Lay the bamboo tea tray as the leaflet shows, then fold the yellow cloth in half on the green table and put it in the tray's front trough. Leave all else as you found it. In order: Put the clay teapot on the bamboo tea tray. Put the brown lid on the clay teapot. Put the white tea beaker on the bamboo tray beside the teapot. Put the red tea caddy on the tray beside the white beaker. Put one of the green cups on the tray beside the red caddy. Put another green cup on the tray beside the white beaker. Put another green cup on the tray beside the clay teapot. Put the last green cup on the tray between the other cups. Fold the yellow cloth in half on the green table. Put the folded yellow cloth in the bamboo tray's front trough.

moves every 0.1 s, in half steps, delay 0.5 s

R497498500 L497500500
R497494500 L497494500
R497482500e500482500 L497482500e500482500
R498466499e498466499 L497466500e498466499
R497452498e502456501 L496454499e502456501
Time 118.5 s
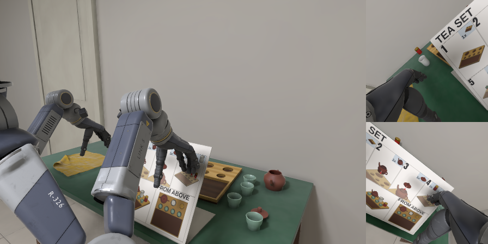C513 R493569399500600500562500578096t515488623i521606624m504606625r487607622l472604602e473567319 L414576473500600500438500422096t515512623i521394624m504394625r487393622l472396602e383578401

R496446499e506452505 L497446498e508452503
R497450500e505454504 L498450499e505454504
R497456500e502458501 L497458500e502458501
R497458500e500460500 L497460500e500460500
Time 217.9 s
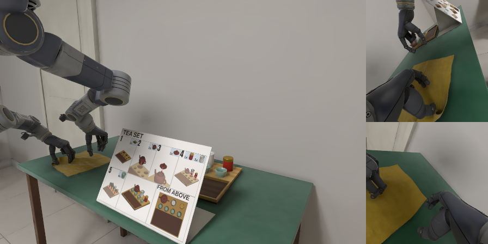C513 R398592511500600500529500596052t515513624i523581626m506580625r490540566l479539559e447513437 L351610523517599500401517499049t514484624i523420625m507420625r490460566l479461560e332543456

L492498499500500534500t501501500
L474498499500500520500t500496499
L453498497t500495499
L442498498500500500500
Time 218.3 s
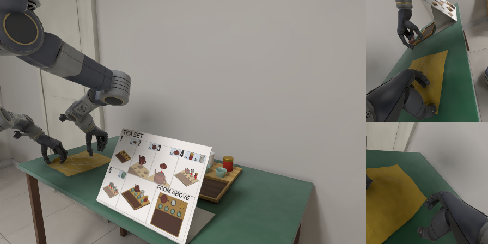C513 R398592511500600500529500596052t515513624i523581626m506580625r490540566l479539559e446513437 L342610523509600500400509499054t514488624i523420625m507420625r490460566l479461560e329544456

R496500501 L442498498t500498500
R484502509 L443498497
R470506517 L444498499e490494520
R461514524 L449496498
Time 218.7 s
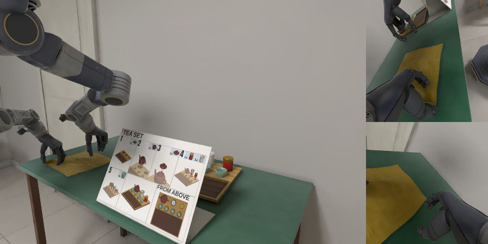C513 R398592511499600500529500596052t515513624i523581626m506580625r490540566l479539559e446513437 L337610523490600499400490499054t515489624i523420625m507420625r490460566l479461560e330545453

R460522527500502500500 L454490499
R473526517 L462484498500500500500
R488524507500500500500 L473478497500500497500
R497514500 L493466500500498497500
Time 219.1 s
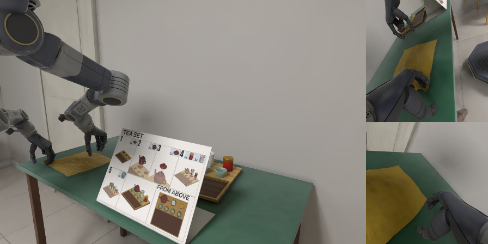C513 R395593513500600500528500596052t515513624i523581626m506580625r490540566l479539559e445514438 L324610523490600500400490499052t515487624i523420625m507420625r490460566l479461560e326545456

L512456506500494500500
R502498496 L534462520500484500500
L552476531500474497500
L555488534500468497500
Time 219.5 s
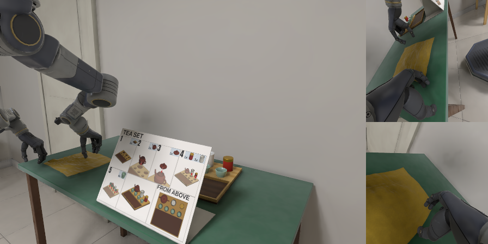C513 R388598518500600499529501596052t515513624i523581626m506580625r490540566l479539559e435516442 L314608523491600500400491499052t515487624i523420625m507420625r490460566l479461560e324544459

L554494533502466496500
L552496531502466496500
L551498529502468496500e528492497
L550498530502468496500
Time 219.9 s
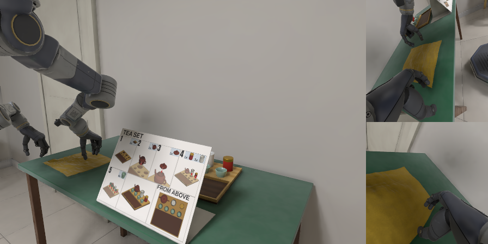C513 R388599518500600499529501596052t515513624i523581626m506580625r490540566l479539559e434517443 L318600526492600499401492491052t515487624i523420625m507420625r490460566l479461560e325544459

L551498529502468496500
L552498531503470498500
L551498532503472498500
L543498525503480498500
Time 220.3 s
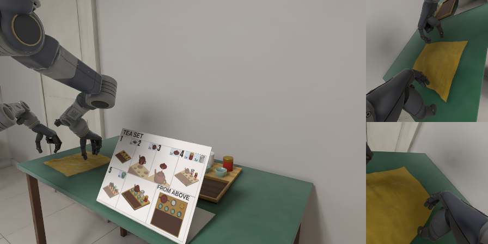C513 R388599518500600499529501596052t515513624i523581626m506580625r490540566l479539559e434517442 L330599534496600498406495466052t515487624i523420625m507420625r490460566l479461560e331543458

L532498516502488499500
L516496508502494499500
L506498501
hold
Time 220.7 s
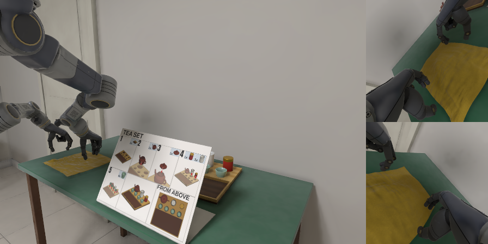C513 R388599518500600499529501596052t515513624i523581626m506580625r490540566l479539559e434517442 L342599542499600498417498444052t515487624i523420625m507420625r490460566l479461560e336542457

hold
hold
hold
hold
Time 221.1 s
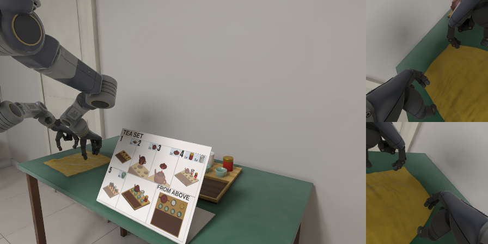C513 R388599518500600499529501596052t515513624i523581626m506580625r490540566l479539559e434517442 L348599545500600499422499437052t515486624i523420625m507420625r490460566l479461560e339540457

R503498498
hold
R500498497
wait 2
R504518495 L504516495
R507538492e488514497 L506536495501498502500
R507546492500502500500e482514499 L505544496
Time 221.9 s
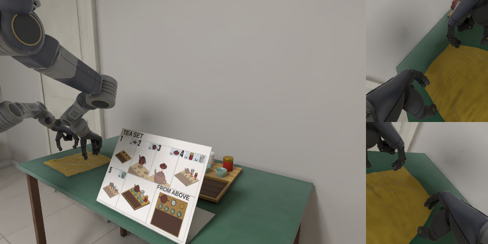C513 R388599518500600499529501596052t515513624i523581626m506580625r490540566l479539559e434517442 L348599545500600499422499438052t515487624i523420625m507420625r490460566l479461560e339540457

R504544495 L503542498
R502534496 L502532496
R500522497 L500520497
R502510499 L500510497
hold
